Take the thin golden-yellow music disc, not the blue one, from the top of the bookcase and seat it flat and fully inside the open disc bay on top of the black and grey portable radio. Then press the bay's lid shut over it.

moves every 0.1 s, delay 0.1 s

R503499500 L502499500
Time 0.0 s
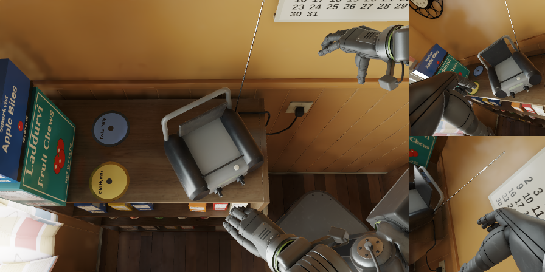C571 R566666347500600500429500571081t513490603i518589604m503590605r489590602l476588586e655641349 L520677265500600500571500429081t513510603i518411604m503411605r489410602l476412586e576664194

hold
Li501500500r500509501l500502501
R502500500 Lm501500500r500536496l502520506
Li502500500m502500500r502554473l505545497
Lr502545457l506552474
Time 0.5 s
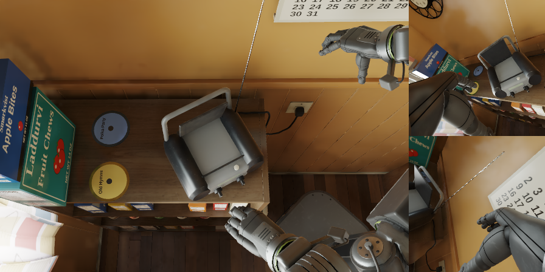C571 R567666347500600500429500571081t513490603i518589604m503590605r489590602l476588586e655641349 L520677265500600500571500429081t513510603i519411604m504411605r489433602l477424590e576664194

Lr502522461l504534460
L503499501
Ll500500487
Lr500500498l501500498
L500501500500501501500r500500498l500500498
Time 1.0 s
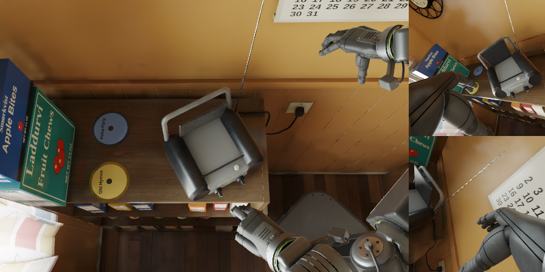C571 R567666347500600500429500571081t513490603i518589604m503590605r489590602l476588586e655641349 L521677266500600500571500429081t513511603i520411604m505411605r491467558l482468553e576664194

L496504500499502501500l500500498
L488510500499504503500
L480517501498507504500r500499499l500500499
L470525502497510506500
L461532502495513508500
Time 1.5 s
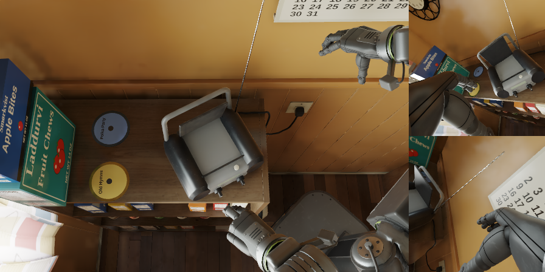C571 R567666347500600500429500571081t513490603i518589604m503590605r489590602l476588586e655641349 L515681266497600499567501425081t513511603i520411604m505411605r491467556l482468550e573666193

L454537503495515509500e466518501
L450540503495516510500
L449541503495516510500
L450542504496516510500
L451543507499514509500
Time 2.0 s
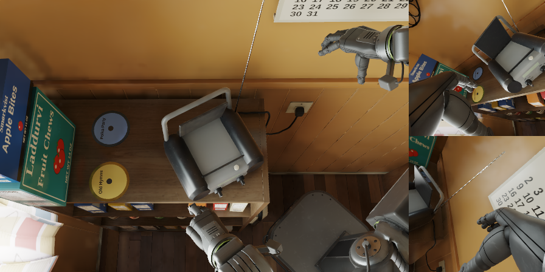C571 R567666347500600500429500571081t513490603i518589604m503590605r489590602l476588586e655641349 L494697267484599494548502412081t513511603i520411604m505411605r492466556l482467550e559674194

L453544510503512507500
R502499500 L454545514507509505500e466536507
L456547518510506504500
L458548521513504502500
L459548523515503501500
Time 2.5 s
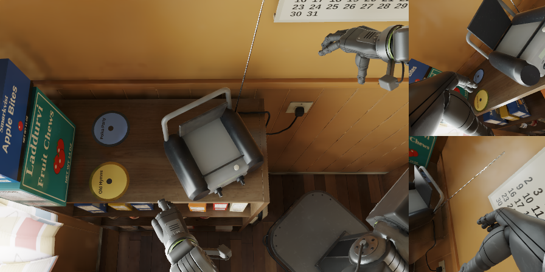C571 R567666347500600500429500571081t513490603i518589604m503590605r489590602l476588586e656640349 L472719273476597506533514407081t513511603i520411604m505411605r492466556l482467550e540693198

L459548523517502500500
L459548523517502500500e468596531
L459550523517501500500
L459549525517502500500
L460549526517502500500
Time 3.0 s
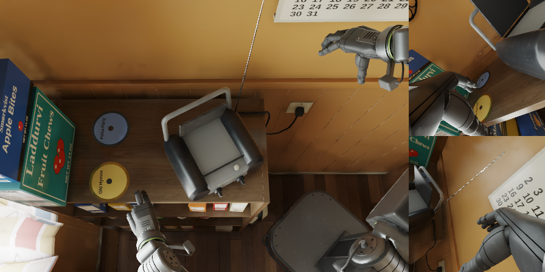C571 R566666347500600500429500571081t513490603i518589604m503590605r489590602l476588586e656640349 L455738283478593528531534411081t513511603i520411604m505411605r492466556l482467550e529721206

L462547526516502500500
L466543524515501500500
L471537520512501500500
L478528515510501500500
L485519510507500500500
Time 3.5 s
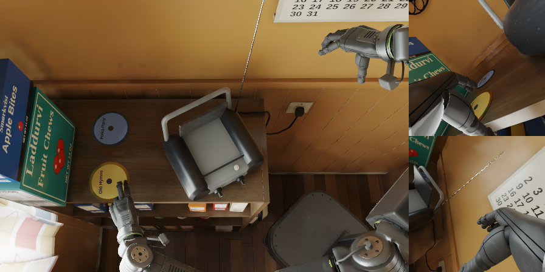C571 R567666347500600500429500571081t513490603i518589604m503590605r489590602l476588586e656640349 L440756293481585548528552420081t513511603i520411604m505411605r492466556l482467550e523740228

L492511506
hold
hold
hold
hold
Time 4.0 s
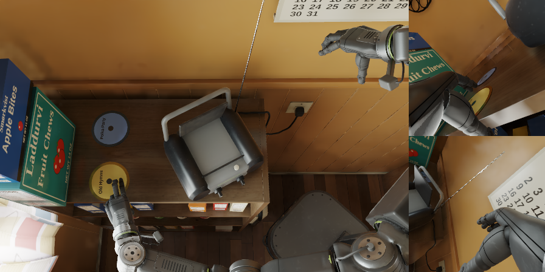C571 R567666347500600500429500571081t513490603i518589604m503590605r489590602l476588586e656640349 L436760295481583552529556422081t513511603i520411604m505411605r492466556l482467550e521741237

hold
hold
hold
L504497500
hold
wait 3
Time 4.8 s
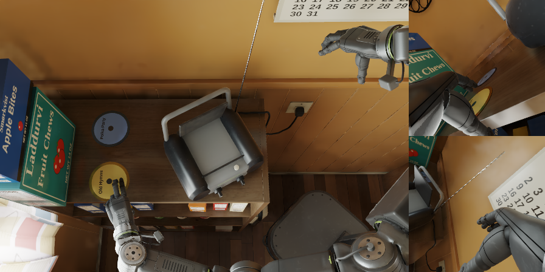C571 R567666347500600500429500571081t513490603i518589604m503590605r489590602l476588586e656640349 L437760295481583552529556422081t513511603i520411604m505411605r492466556l482467550e521742236

L502511500500501500500
L501521500
L501524500
L501517500
L503509497500500500500
L504503492
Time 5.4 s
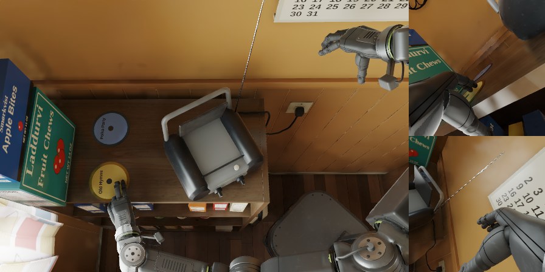C571 R566666347500600500429500571081t513490603i518589604m503590605r489590602l476588586e656640349 L436767295481583553528556422081t513511603i520411604m505410605r492466556l482467550e521743239

L506500485
L507499480
L508500477
L507498478m500502501
L506491484m500503501
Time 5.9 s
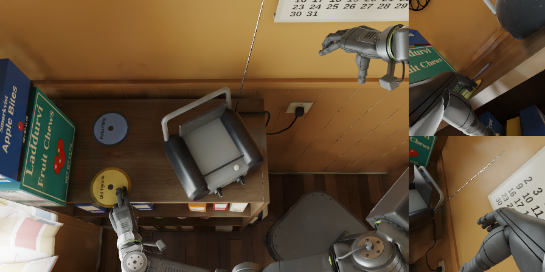C571 R567666347500600500429500571081t513490603i518589604m503590605r489590602l476588586e656640349 L438768289481583553528556422081t513511603i520410604m505409605r492466556l482467550e523744235

L504484490i500502501
L503485496i500501500m500502500
L502490499m500500499
Lm500499500
Lm500499500
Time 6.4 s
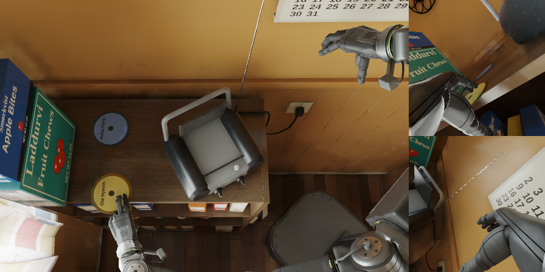C571 R567666347500600500429500571081t513490603i518589604m503590605r489590602l476588586e656640349 L439764285481583553528556422081t513511603i520414605m505411605r492466556l482467550e524744230

Lm500499500
Lt500497501i500501500m500503500
L501496499502499501500t500492501i500506500m500508500
L499493498504497502500t500489501i500509500m500512500
L495491496507494503500t500489500m500512500
L491490495509492504500t500489500i501507499m500512500
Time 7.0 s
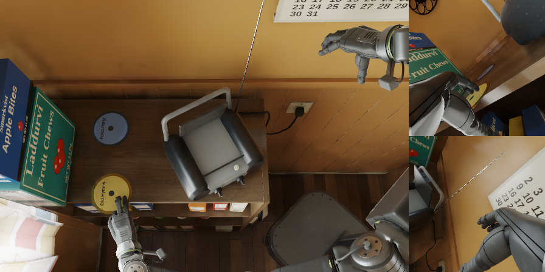C571 R567666347500600500429500571081t513490603i518589604m503590605r489590602l476588586e656640349 L438763285480582554529557423071t513503605i519422606m505418605r492466556l482467550e524744230

L489494497510491505500t500488500i500509499m500512500
L488497500510492505500t500486500i500510500m500512500
L491502505508494504500t500488500i500512500m500512500
L493503508505496502500t500496500i500502500m500502500r500500499
L497503509503497501500t501482496i499510498m500509497r500500498l500499498
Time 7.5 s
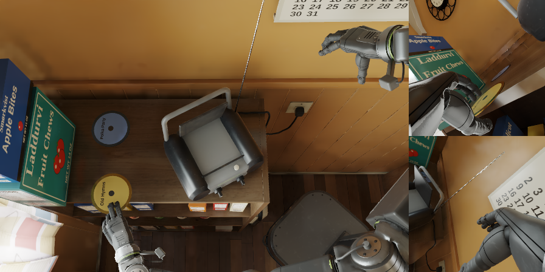C571 R567666347500600500429500571081t513490603i518589604m503590605r489590602l476588586e656640349 L432761285468572562533569436034t513484605i520437606m505438605r492466556l482467550e525747233

L499501506t500499500i500503500m500502500r500500499l501500500
L501501503t500493499i500505499m500505499
Lt502482494i499511497m500510497r500499498l500500499
Lt500503501i500499501m500499501r500500501l500500501
Li501497501r500500501
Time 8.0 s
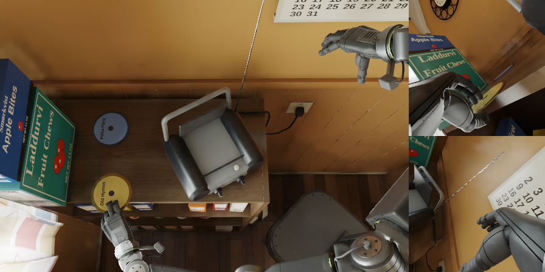C571 R567666347500600500429500571081t513490603i518589604m503590605r489590602l476588586e656640349 L431762287467571563534571438017t513473603i519444604m505444604r492466555l482467550e525748234

Lt499515503l500500501
Lt499506501
Lt500496500i500503500m500503500
Lt500493500i500504500m500506500
Li500504500
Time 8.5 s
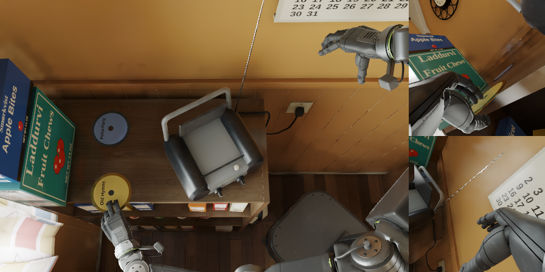C571 R567666347500600500429500571081t513490603i518589604m503590605r489590602l476588586e656640349 L431762287467571563534571438026t513480605i520442605m505441606r492466556l482467550e525748234

Lt500495500i500505500m500506500
Lt500496500i500504500m500506500
Lt500496500i500505500m500506500
Lt500496500i500505500m500506499
Lt500499500i500505500m500501499
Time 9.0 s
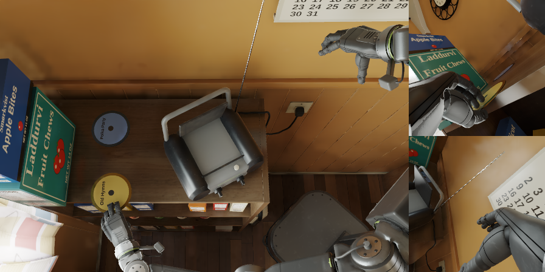C571 R567666347500600500429500571081t513490603i518589604m503590605r489590602l476588586e656640349 L431762287467571563534571438010t513472605i520449605m505450606r492466556l482467550e525748234

Lt499500500i500505500
Li500505500
Lt500495498i499501499m500503499
Lt501490497i499503498m500505499r500500498l501500499
Lt501490497l501500498
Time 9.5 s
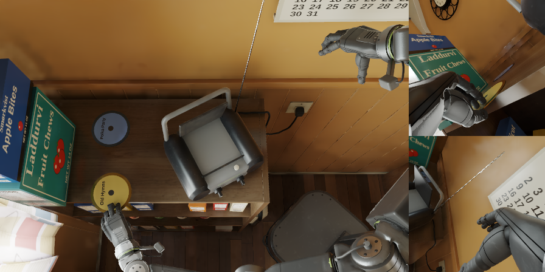C571 R567666347500600500429500571081t513490603i518589604m503590605r489590602l476588586e656640349 L431762287467571563534571438007t513471605i520453606m505452605r492466556l482467550e525748234

L502496501t501490497m499505498r500500497
L501492502t501489497i499503499m499506497l500500498
L501485503t501488496r500500498l500500498
L500478504t501487496i499504499m500507497r500500498l500500498e496490496
L499471506
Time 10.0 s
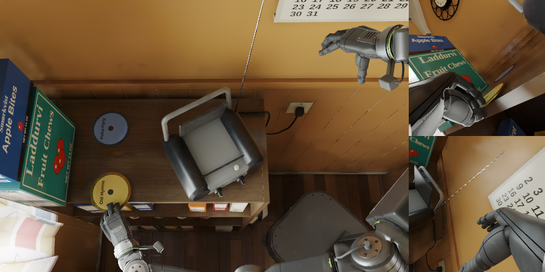C571 R567666347500600500429500571081t513490603i518589604m503590605r489590602l476588586e656640349 L431760287467571563534571438004t513469604i520454605m505452605r492466552l482467547e524747234

L498465509t501488496i499506498m500507497r500500498l501499498
L499460513
L500456516t501489496i498507497m499507497r500500498l500499498
L505456515
L509459513
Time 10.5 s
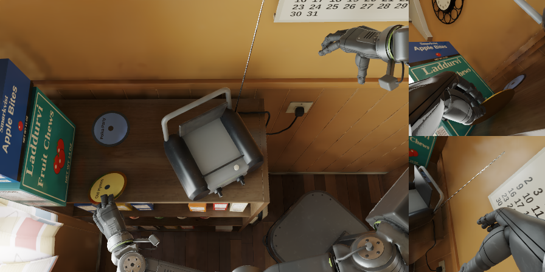C571 R567666347500600500429500571081t513490603i518589604m503590605r489590602l476588586e656641349 L430744292467571562534571438000t513465603i519455605m505455604r492467549l482466544e521740234

L511467508t501491497i499507497r500499499l500499499
L510477505
L508487502
hold
Lr500499499l500500499
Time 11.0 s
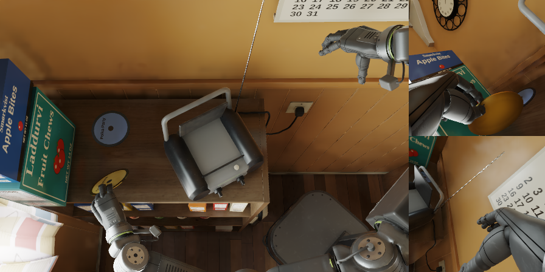C571 R567666347500600500429500571081t513490603i518589604m503590605r489590602l476588586e656641349 L433733295467571562534571438000t513465603i520455605m505455604r492466548l482465543e521738232

hold
hold
L507494501500502501500
L514490502500504501500
L527482505500507501500
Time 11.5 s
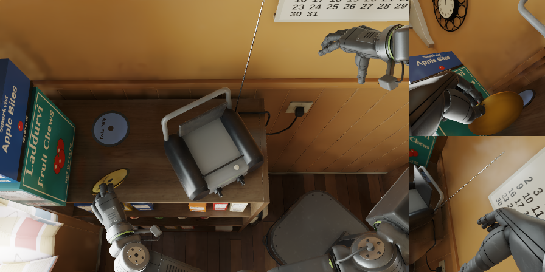C571 R567666347500600500429500571081t513490603i518589604m503590605r489590602l476588586e656641349 L434732296467571563533571438000t513465603i520455605m505455604r492465547l482465543e521738231

L538475507500510500500
L548469509500514500500e505494480
L554464510500516500500e505491480
L557462511500517500500t500492497m500507496r499499499
L558462512500517500500
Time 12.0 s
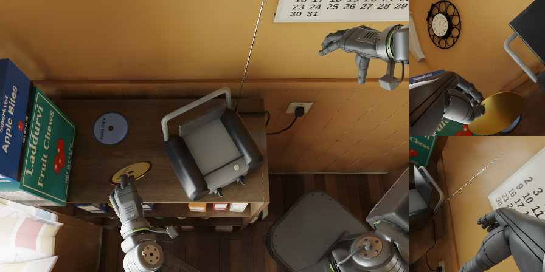C571 R567666347500600500429500571081t513490603i518589604m503590605r489590602l476588586e656640349 L453719299479571568520571432000t513465603i520455605m505455604r492465547l482465543e524736222

L558464513500517500500
L558468514500517500500
L558476517500516500500
L558484520500514499500e502499495
L557493524501512499500e503502495
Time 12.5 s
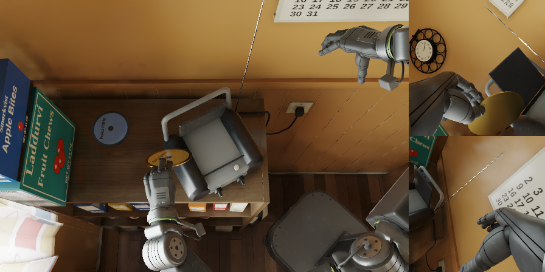C571 R567666347500600500429500571081t513490603i518589604m503590605r489590602l476588586e656641349 L477708306494571570504570429000t513465603i520455605m506455604r491464547l482465542e525733218

L556500526501511499500
L550507526501509500500
L541512523500508500500
L528518518
L517522511
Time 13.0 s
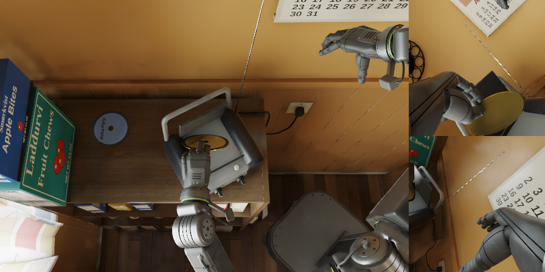C571 R567666347500600500429500571081t513490603i518589604m503590605r489590602l476588586e656641349 L496710315503571571496571429000t513465603i520455605m506455604r491464547l482465542e526735217

L508525503
L504525497499501500500
L502525493498501500500
L502524492497501500500
L501523493496500500500
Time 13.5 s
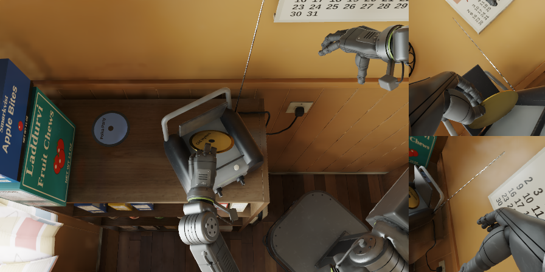C571 R567666347500600500429500571081t513490603i518589604m503590605r489590602l476588586e656641349 L498721316504572570495570429000t513465603i520455604m506456604r491464547l482465542e529741216

L501521495496500501500
L502520498495500501500e503500495
L502518500t501489496i499504499e502499496
L502515501496500500500e501499497
L502513501
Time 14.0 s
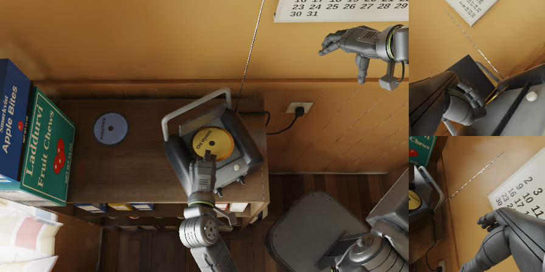C571 R567666347500600500429500571081t513490603i518589604m503590605r489590602l476588586e656641349 L498730314504575566494566425001t512469604i519456604m506455604r491464547l482465542e531743213

L502509501
L502506501498500500500
L501503501
Lt501484495i500502499m499506498
hold
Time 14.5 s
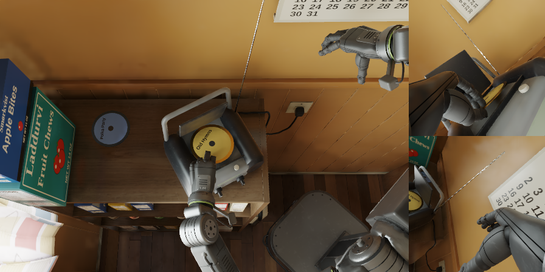C571 R567666347500600500429500571081t513490603i518589604m503590605r489590602l476588586e655641349 L498733314504576564495564424003t512471605i519457604m506455604r491464547l482465542e531743213

L502500500
hold
hold
L502499499t501488496m499504498
Lt500496499i500501500m500502500
L502498498t500501500i500499500m500499500
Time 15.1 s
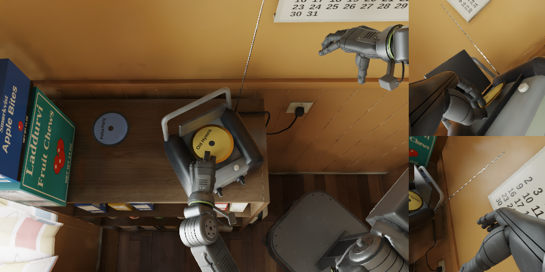C571 R567666347500600500429500571081t513490603i518589604m503590605r489590602l476588586e655641349 L498733314504577564495564424003t512471605i520456604m505455604r491464547l482465542e532743213

L501497497t500501500i500498500
L501497496t500502500i500498500m500498500
L502496496t500502500i500497500m500497500
L502492497t500504500i500496500m500496500
L502486497500499500500
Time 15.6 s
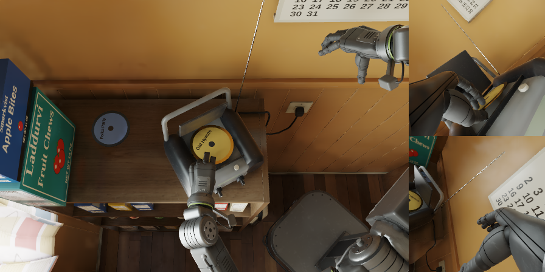C571 R567666347500600500429500571081t513490603i518589604m503590605r489590602l476588586e655641349 L498732313504577564495564423010t512475605i520452605m505452604r491464547l482465542e532743212

L502479497501499500500
L502475497i500498500r500500501l500500501
L502476497501499501500t500499500m500499501r500502505l501502504
L502481498t500498499i500498501m500498501r500501504l500501503
L502488499r501502504l501501505
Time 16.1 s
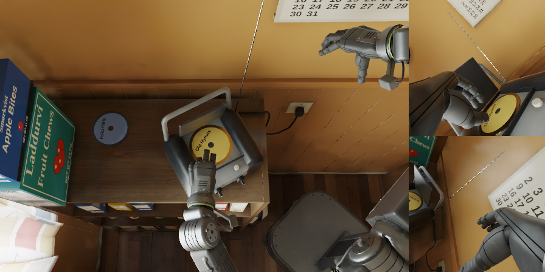C571 R567666347500600500429500571081t513490603i518589604m503590605r489590602l476588586e656641349 L498724312503576565495565424014t512476605i520449605m505449604r491465549l482466545e530739212

Lr500501504l500501503
Lt500499500r500501504l501501503
Lr500499503l500501502
Lr500500502
L502498500t500502500i500497500m500497500r500500501l500500501
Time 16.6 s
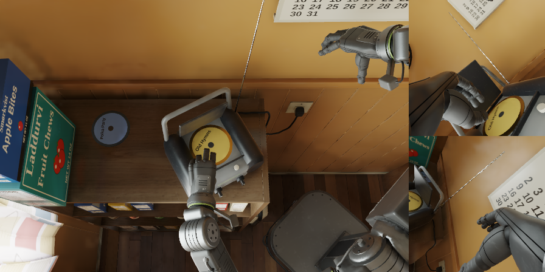C571 R567666347500600500429500571081t513490603i518589604m503590605r489590602l476588586e655641349 L498722312503576565496565424013t512474605i520448606m505448605r492466555l482468549e530738212

L499493500501499500500t500508500i500491500m500492500
L496485502502497499500t500513500i500486500m500486500
L490471504505495499500t500517500i500483500m500483501
L485460507506493499500t500518500i500482500m500482501
L481457512507492500500t500519500i500482500m500482500
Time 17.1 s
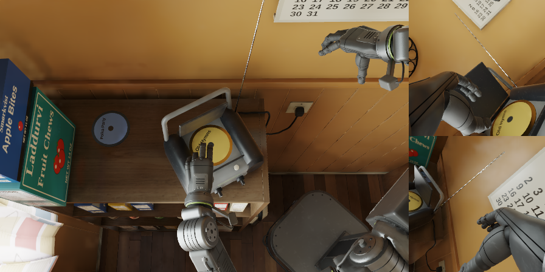C571 R567666347500600500429500571081t513490603i518589604m503590605r489590602l476588586e656641349 L495716313501574567499567426043t512488605i520432606m505432606r492466555l482468550e529736213

L480461517506493500500t501519498i500483499m500482499
L481474524504495500500t501514498m500486499
L483488528i500493498
L487503526m500497500
L492514519
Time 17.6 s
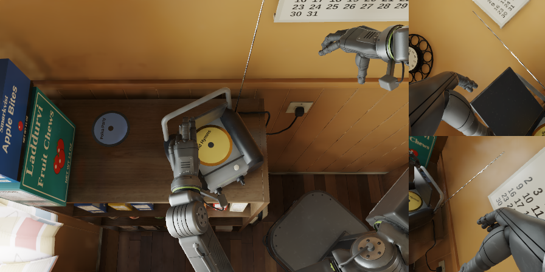C571 R567666347500600500429500571081t513490603i518589604m503590605r489590602l476588586e656641349 L486704321497570571505571430081t513511603i520412604m505410605r492466555l482468550e522733224

L499521505e503507498
L507523492
L514520477
L519519467i500501501
L522521464i500505502
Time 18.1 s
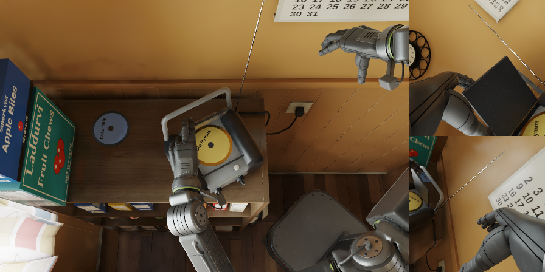C571 R567666347500600500429500571081t513490603i518589604m503590605r489590602l476588586e656640349 L487712320496569572505572431081t513511603i520408603m505410605r492466555l482468550e524735222

L522523464
L522527467
L520531469i500499500
L517536472i500499500
L514538475
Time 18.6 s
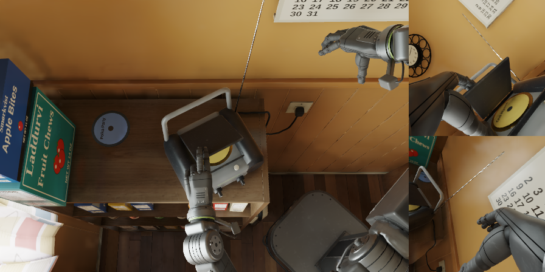C571 R567666347500600500429500571081t513490603i518589604m503590605r489590602l476588586e656641349 L495723306495569572505572431081t513511603i520410604m505410605r492466555l482468550e535741207

L511538481
L509534487
L506527493
L504520497
L502513499
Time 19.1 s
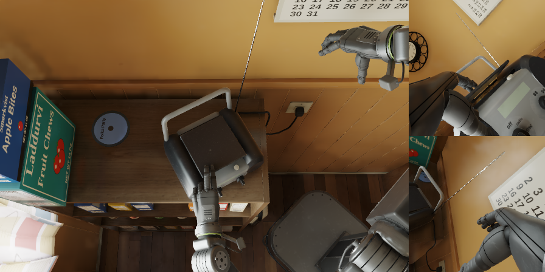C571 R567666347500600500429500571081t513490603i518589604m503590605r489590602l476588586e655641349 L498738299496569572505572431081t513511603i520410604m505410605r492466555l482468550e546755205

L502509500500500500500
hold
hold
hold
hold
L501496497m500501500
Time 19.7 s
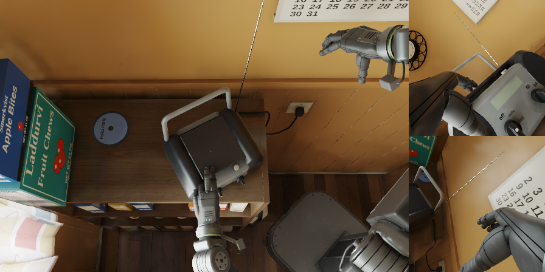C571 R567666347500600500429500571081t513490603i518589604m503590605r489590602l476588586e655641349 L498741299496569572505572431081t513511603i520410604m505410605r492466556l482468550e548757205

L502492493
L502483485
L503476478
L504469471e502490489
L505465468
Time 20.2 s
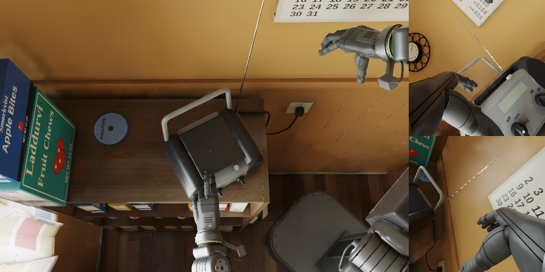C571 R566666347500600500429500571081t513490603i518589604m503590605r489590602l476588586e655641349 L498735294496570572505572431081t513511603i520411604m505410605r492466556l482468550e549756204

L504465468
L504468471
L503476478
L503483485
L502490492
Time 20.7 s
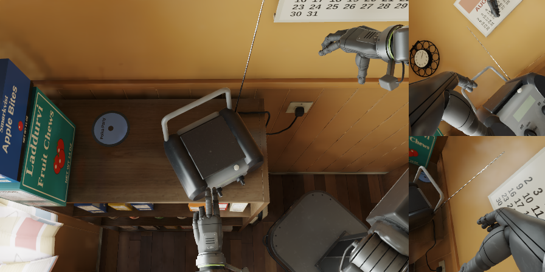C571 R567666347500600500429500571081t513490603i518589604m503590605r489590602l476588586e655641349 L499723281496570572505572431081t513511603i520411604m505410605r492466556l482468550e549753200

hold
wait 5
L502500500
hold
hold
hold
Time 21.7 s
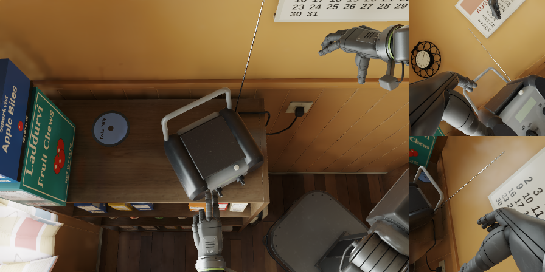C571 R567666347500600500429500571081t513490603i518589604m503590605r489590602l476588586e655641349 L499721280496570572505572431081t513511603i520411604m505410605r492466556l482468550e549752200

hold
hold
hold
hold
hold
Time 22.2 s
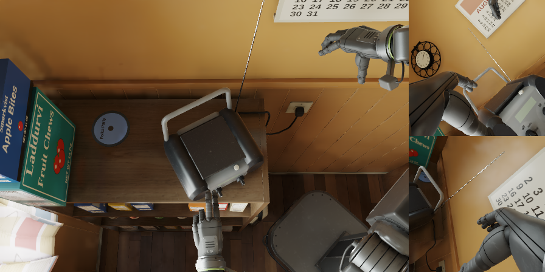C571 R567666347500600500429500571081t513490603i518589604m503590605r489590602l476588586e655641349 L499721280496570572505572431081t513511603i520411604m505410605r492466556l482468550e549752200

hold
hold
hold
hold
hold
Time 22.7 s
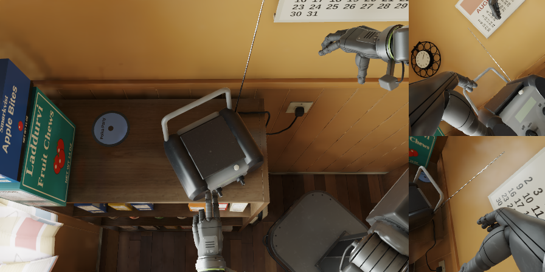C571 R567666347500600500429500571081t513490603i518589604m503590605r489590602l476588586e655641349 L499721280496570572505572431081t513511603i520411604m505410605r492466556l482468550e549752200

done
